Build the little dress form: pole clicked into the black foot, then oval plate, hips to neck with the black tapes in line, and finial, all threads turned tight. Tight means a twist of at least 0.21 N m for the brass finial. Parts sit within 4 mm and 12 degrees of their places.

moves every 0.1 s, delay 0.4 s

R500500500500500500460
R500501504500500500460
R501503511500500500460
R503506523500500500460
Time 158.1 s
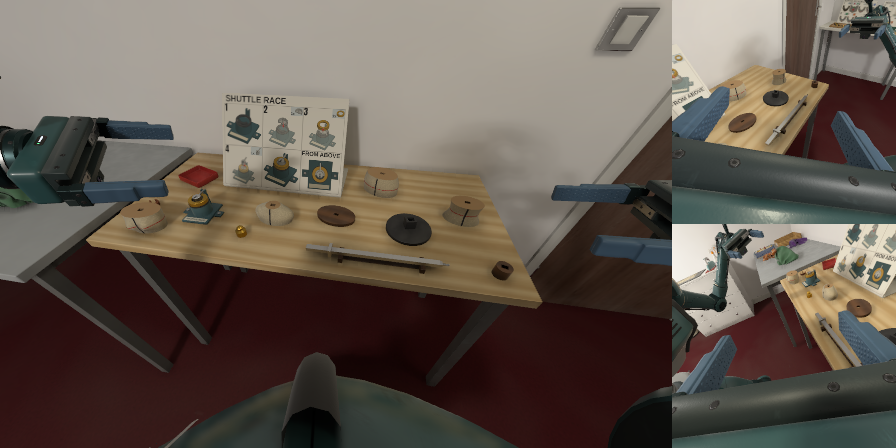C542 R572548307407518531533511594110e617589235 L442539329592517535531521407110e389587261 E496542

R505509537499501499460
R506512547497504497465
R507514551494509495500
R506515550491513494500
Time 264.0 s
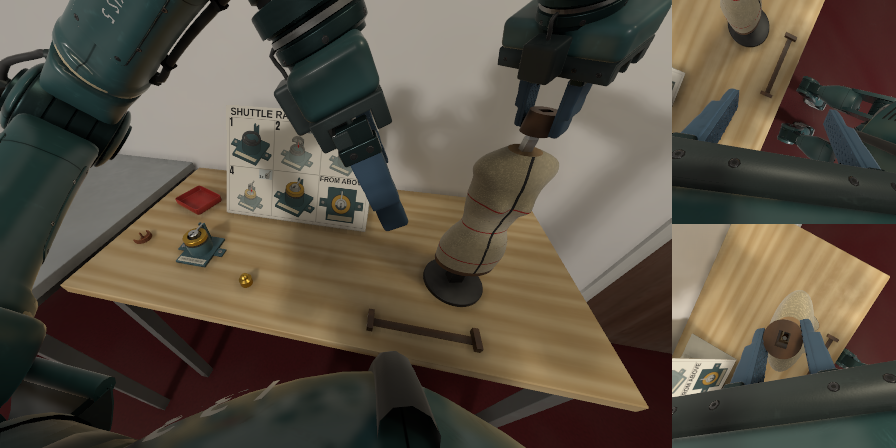C543 R569534333537590521550500414035e600490266 L513535302545589500501499400092e428525321 E511543

hold
hold
R500503500500500500510
R500503500500500500508
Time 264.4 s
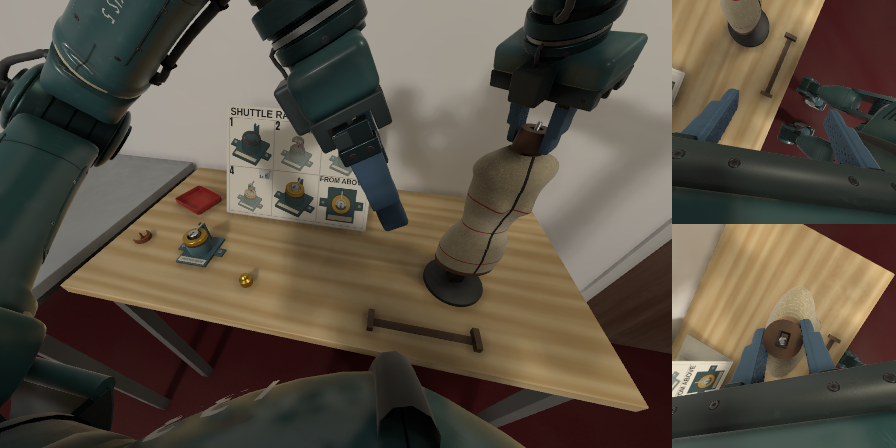C543 R569539333537590521550500414035e601491267 L513535302545589500501499400092e428525321 E511543

hold
R500501500
R499499499500500500514
R498495499
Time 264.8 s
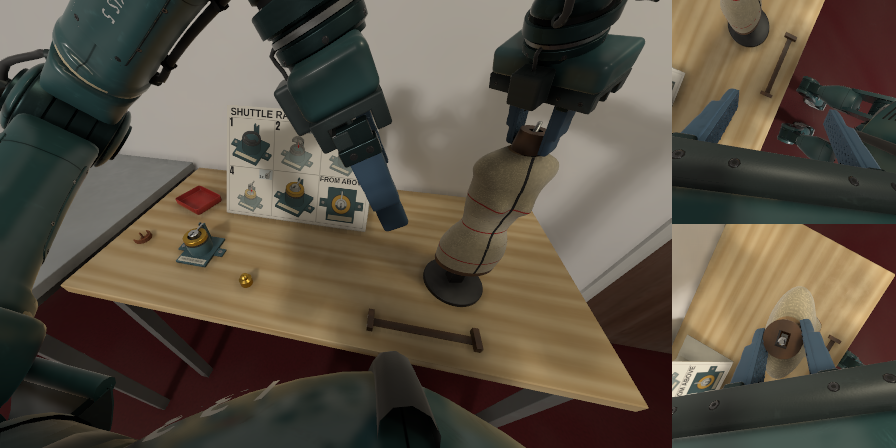C543 R569539333537590522550500414040e601491267 L513535302545589500501499400092e428525321 E511543

R496490498
R492481496
R489474494
R490475494
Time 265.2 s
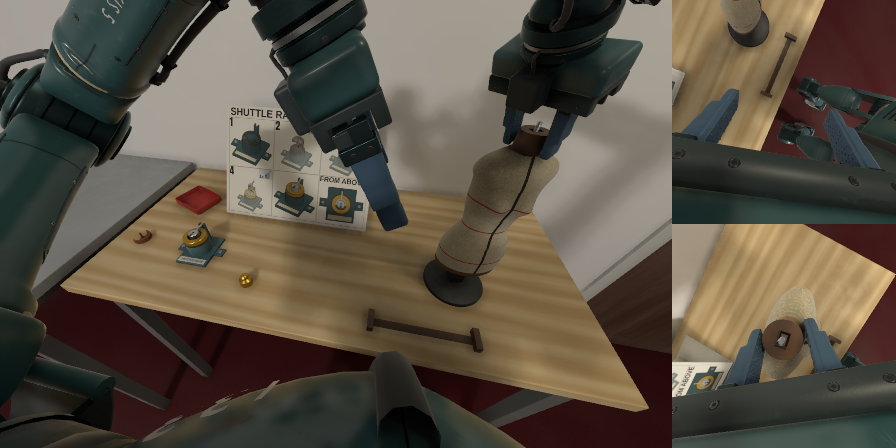C543 R568539332537590522550500414047e600491267 L513535302545589500501499400092e428525321 E511543

R492481495
R496490498
Re497496498
hold
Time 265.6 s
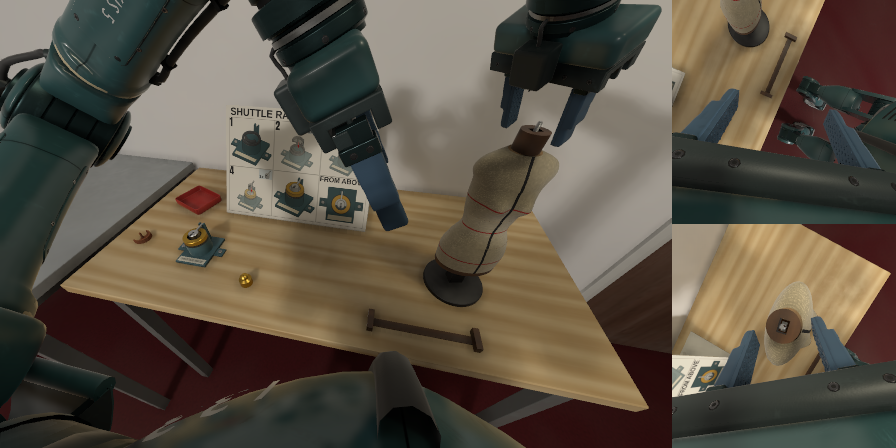C543 R565530330537590522550500414057e597487266 L513535302545589500501499400092e428525321 E511543

hold
R498498495 L496505502500498501463
R496495490499500501500 L491510505499495502500
R491491480498500504500 L483518509498491503500
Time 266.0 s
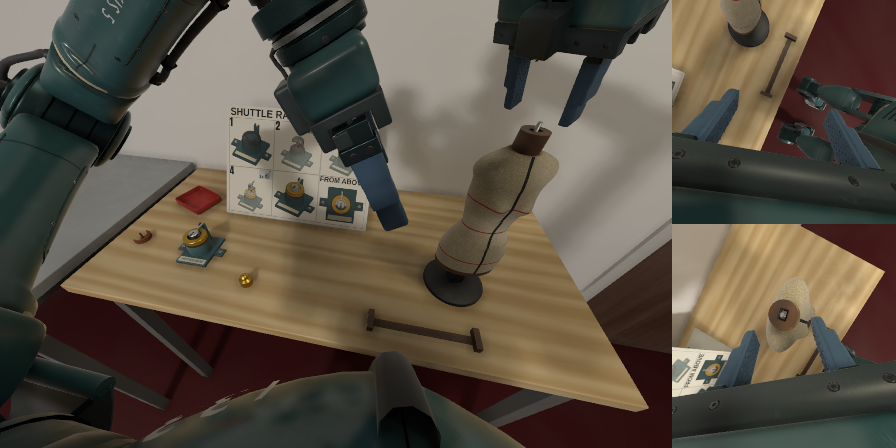C543 R563527330537590522550500413057e596486265 L513535302545589500501499400092e428525321 E511543

R487489471496500507500 L476526512497487504500
R486490462495500507500 L470532514496484505500
R487494457496500506500 L468533515496483506500
R491501454499500502500 L468533515496483506500
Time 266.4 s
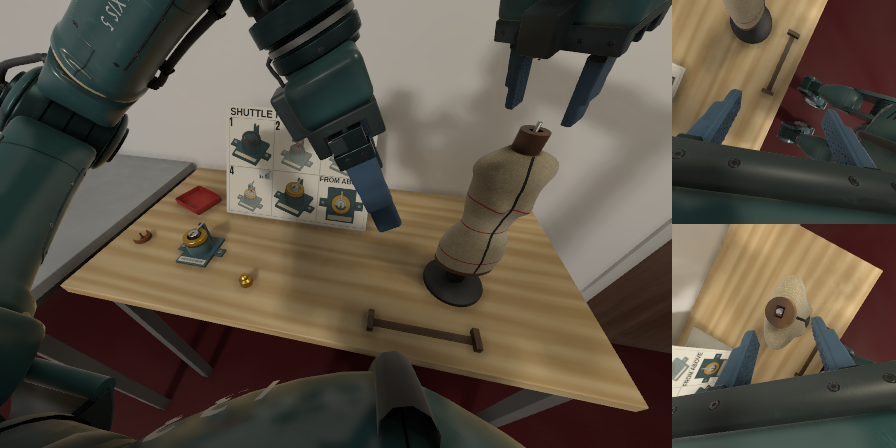C543 R562525327536591521550500414057e596485263 L510538303543590501506498400077e424527320 E511543

R494506454501500498500e510494476 L468534516496482506500
R497509459502500495500 L469534515496482506500
R499510464503500494500 L468534515496483506500
R500508475503500495500 L468534515496483506500
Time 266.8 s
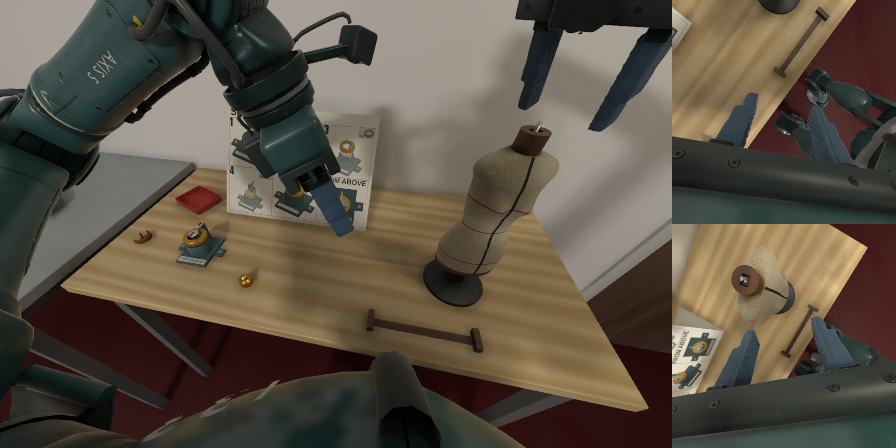C543 R557522310528595516550500414057e601483255 L498552309535593505530494405055e411534315 E511543

R500505485502500496500 L469533515496483506500
R500503493 L468534516496483506500
L468534515496483506500
L469533514496483506500
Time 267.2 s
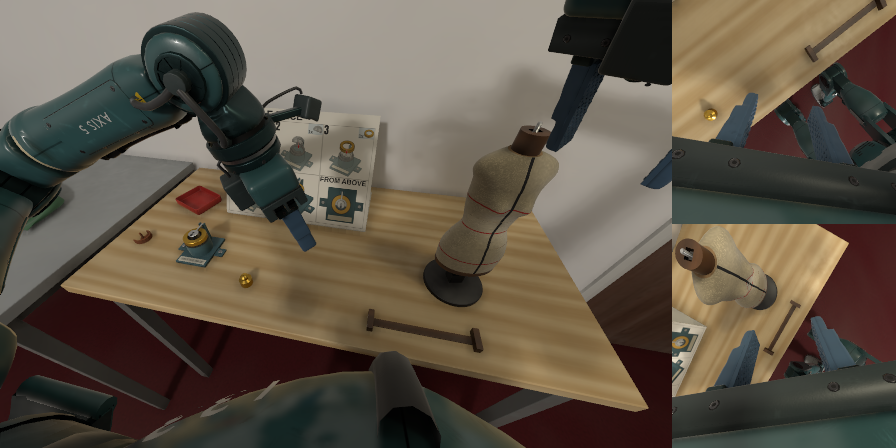C543 R556526293535592521551500414057e603481247 L484566316526596507554492416055e399541308 E511543

L469533515496482506500
L469533515496483506500
L469533514497483506500
L470532513497484506500
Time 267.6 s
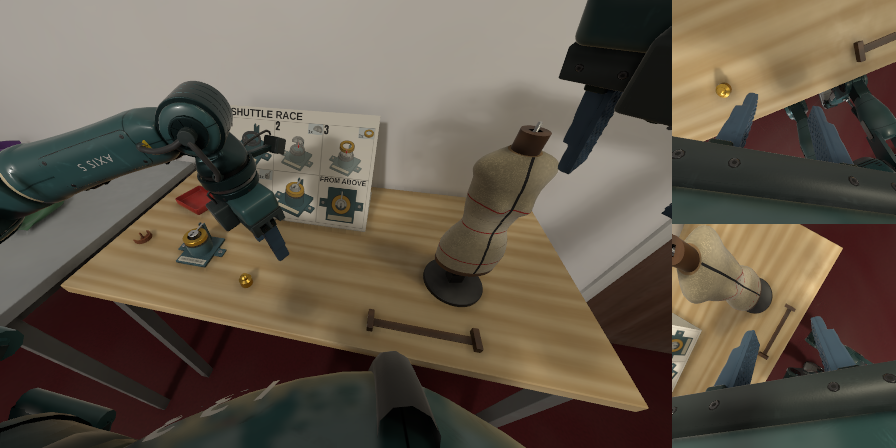C543 R556527290537590522551500414057e603481247 L470581322515599506574492434055e391546301 E511543

L473528512497485505500
L480521509497489504500
L488513505499493503500
L495506502
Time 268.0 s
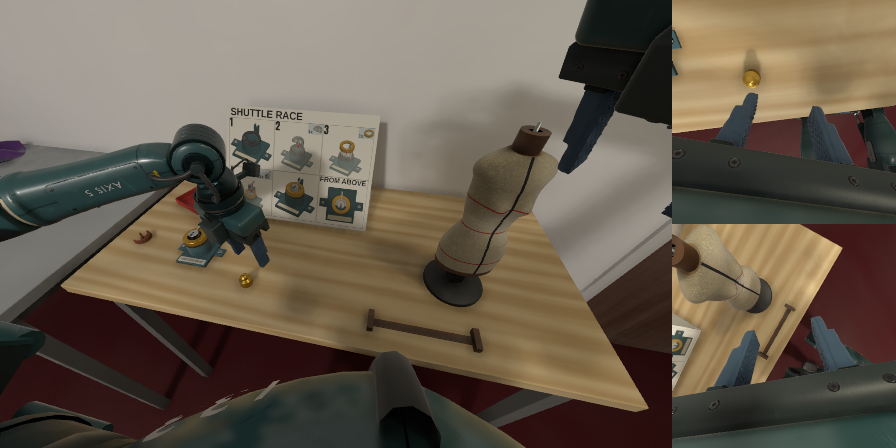C543 R556527290537590522551500414057e603481247 L456596328505600503590496456055e386549295 E511543

L498501501500499500500
hold
L500500500
L501501500
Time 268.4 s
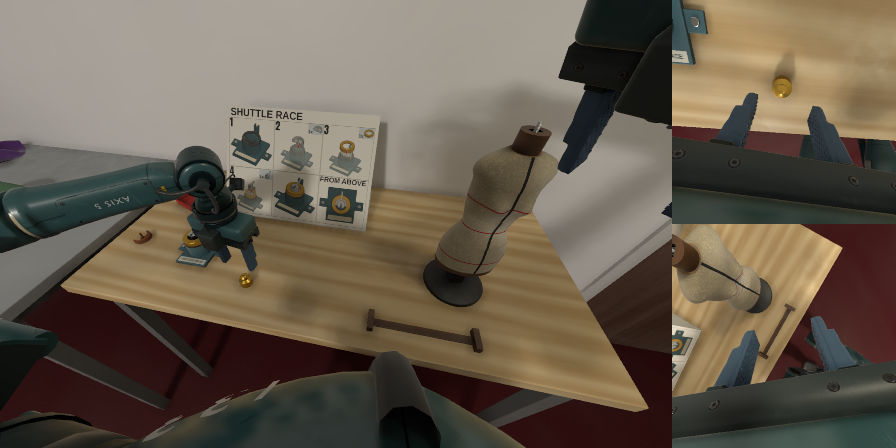C543 R556527290537590522551500414057e603481247 L449604332500600500595500469055e385550294 E511543

L501507499
L501514499
L500523499
L500529499
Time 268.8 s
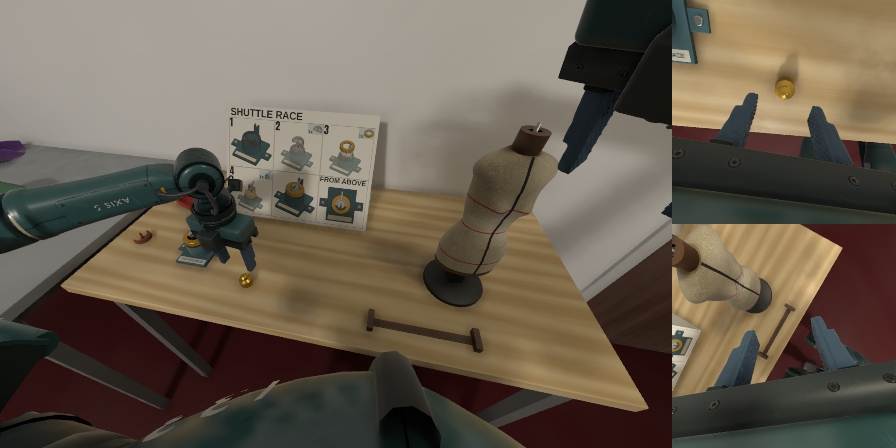C543 R556527290537590522551500414057e603481247 L448604332500600500595500470055e385550293 E511543

L501527499
L501522499e500503500
L500514499
L500508500
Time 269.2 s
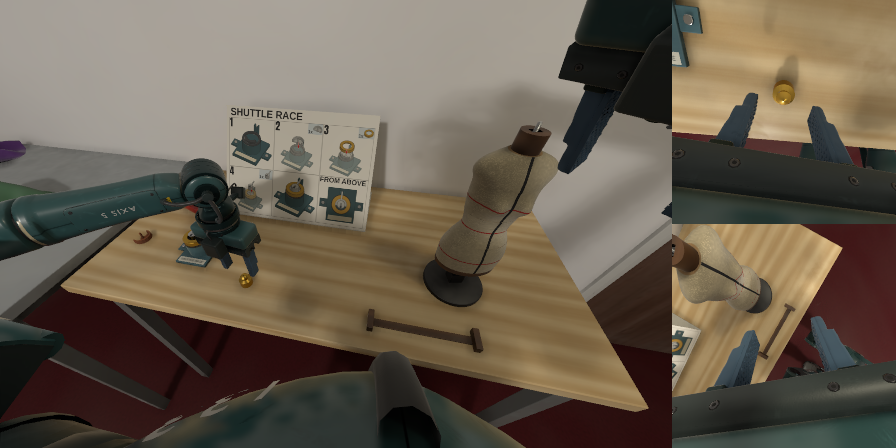C543 R556527290537590522551500414057e603481247 L449612332500600499595500470055e385553293 E511543

L500504500
hold
hold
L500500500501500500460
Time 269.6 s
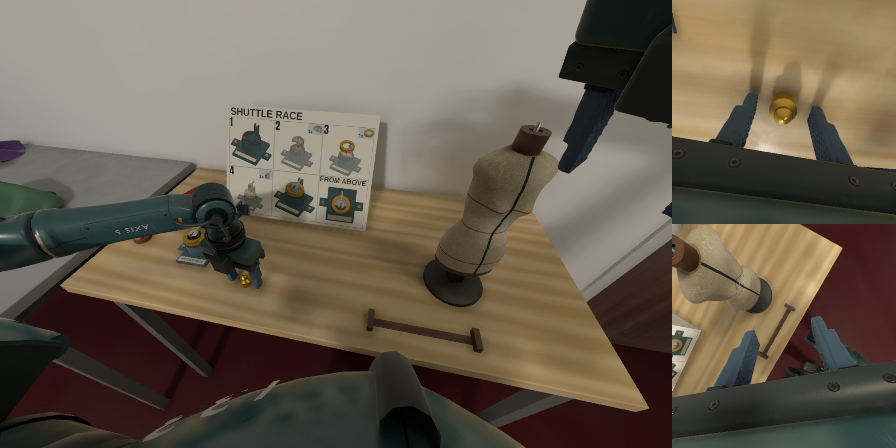C543 R556527290537590522551500414057e603481247 L449620331500600500595500470055e386554293 E511543

L500500500501500500460
L500500500500500500460
L500500500500500500460
hold
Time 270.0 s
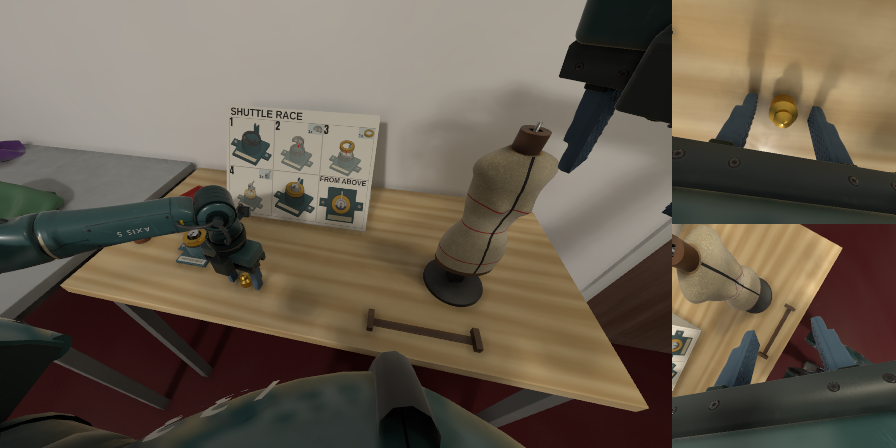C543 R556527290537590522551500414057e603481247 L449620331500600500595500470050e386554293 E511543

hold
hold
hold
L500493500
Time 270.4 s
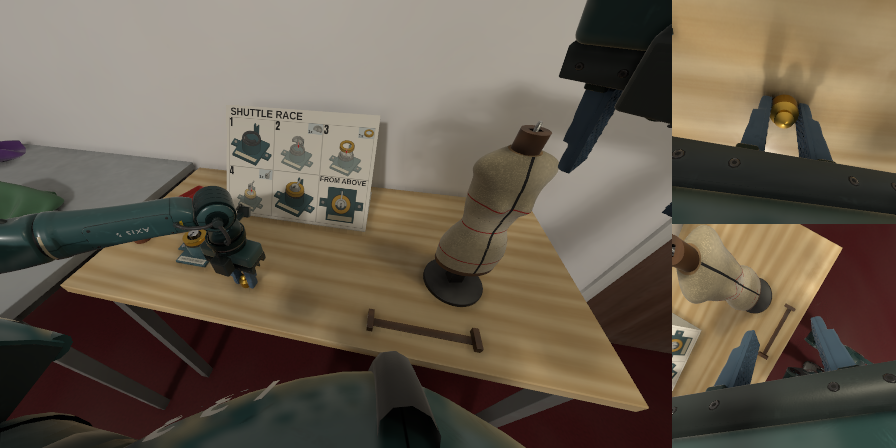C543 R556527290537590522551500414057e603481247 L449620331500600501595500470026e386554293 E511543

L500485500
L501476501500496500500
L503470501500491500500
L509468502500486500500
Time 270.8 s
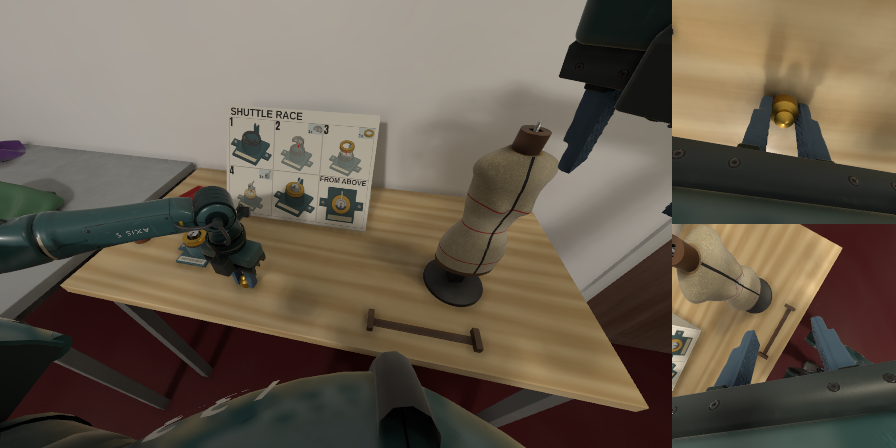C543 R556527290537590522551500414057e603481247 L449619331500600500595500470025e385554293 E511543

L515469503499482500500
L521469504499481500500
L525469505500481500500
L529467505501481501500
